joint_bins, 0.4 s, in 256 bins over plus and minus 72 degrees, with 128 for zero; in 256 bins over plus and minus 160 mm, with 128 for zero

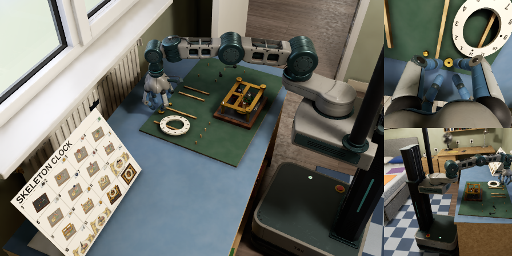R joints 7 -34 76 25 1 79 -36, 732 225 59, -1 0 -100, 48 88 -1, 37, tips 0 -28 157, 29 0 157, 0 28 157, -29 0 157. Torso joints 528. Base. Camera -13 1253 1139, 35 -62 -70, -87 -49 0

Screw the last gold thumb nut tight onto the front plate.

130 125 131 124 128 129 99 56 128 129 128 128 128 128 128 128 128 130 128 128 130 128 128 128
